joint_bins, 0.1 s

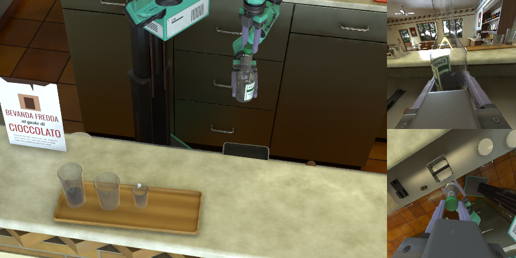R joints 139 11 -121 56 139 -103 126, 512 -114 239, 0 0 -100, -100 -3 0, 31. L joints 62 34 -72 106 -163 24 -129, 523 -128 51, 65 -75 -15, -75 -66 0, 61. Torso joints 931. Camera 1348 -1289 1328, -47 51 -72, 73 69 2

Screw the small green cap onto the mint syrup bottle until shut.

128 128 128 128 128 128 128 69 128 128 128 128 128 128 128 168 128
